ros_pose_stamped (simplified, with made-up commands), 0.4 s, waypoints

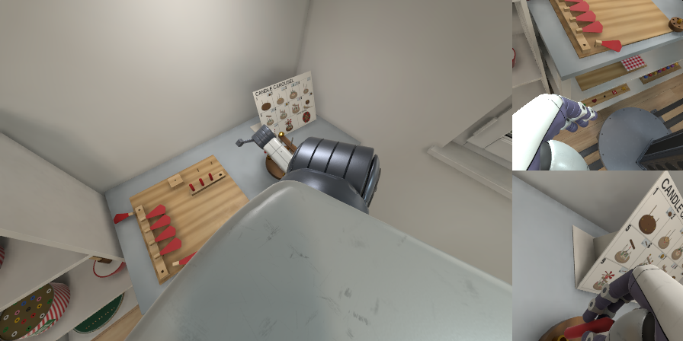R 360 -587 892, -12 -21 -97, 59 -80 10, 7, tips 15 36 124, 24 57 126, 7 58 125, -10 41 59, -21 40 53. L 151 333 1006, -57 -37 -74, -79 49 37, 96, tips 15 12 123, 21 -106 124, 4 -106 125, -13 -107 122, -28 -104 102. Base. Head -58 55. Camera 88 -61 1521, 30 -49 -82, -85 -53 0
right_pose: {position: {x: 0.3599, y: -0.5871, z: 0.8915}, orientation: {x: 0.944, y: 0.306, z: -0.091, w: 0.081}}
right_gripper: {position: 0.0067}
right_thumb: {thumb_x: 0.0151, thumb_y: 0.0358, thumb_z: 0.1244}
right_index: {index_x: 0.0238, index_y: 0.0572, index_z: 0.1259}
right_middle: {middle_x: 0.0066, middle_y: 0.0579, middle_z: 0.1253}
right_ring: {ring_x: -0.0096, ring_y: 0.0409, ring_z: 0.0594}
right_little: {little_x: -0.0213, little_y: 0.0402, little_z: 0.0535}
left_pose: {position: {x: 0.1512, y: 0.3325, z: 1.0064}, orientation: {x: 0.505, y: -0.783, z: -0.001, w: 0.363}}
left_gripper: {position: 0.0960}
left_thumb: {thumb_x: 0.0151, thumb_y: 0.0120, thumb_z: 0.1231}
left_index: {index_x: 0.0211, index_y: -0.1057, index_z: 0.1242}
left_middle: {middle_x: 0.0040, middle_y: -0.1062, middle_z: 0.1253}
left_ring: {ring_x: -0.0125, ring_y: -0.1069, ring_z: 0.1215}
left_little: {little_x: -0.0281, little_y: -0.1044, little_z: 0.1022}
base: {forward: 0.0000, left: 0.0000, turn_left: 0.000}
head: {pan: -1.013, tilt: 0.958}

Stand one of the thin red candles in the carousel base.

right_pose: {position: {x: 0.3443, y: -0.6083, z: 0.8624}, orientation: {x: 0.946, y: 0.299, z: -0.092, w: 0.082}}
right_gripper: {position: 0.0000}
right_thumb: {thumb_x: 0.0159, thumb_y: 0.0433, thumb_z: 0.1226}
right_index: {index_x: 0.0232, index_y: 0.0529, index_z: 0.1246}
right_middle: {middle_x: 0.0064, middle_y: 0.0556, middle_z: 0.1240}
right_ring: {ring_x: -0.0097, ring_y: 0.0411, ring_z: 0.0593}
right_little: {little_x: -0.0207, little_y: 0.0403, little_z: 0.0540}
left_pose: {position: {x: 0.1514, y: 0.3326, z: 1.0062}, orientation: {x: 0.504, y: -0.783, z: -0.001, w: 0.363}}
base: {forward: -0.0001, left: -0.0002, turn_left: 0.000}
head: {pan: -1.011, tilt: 0.958}
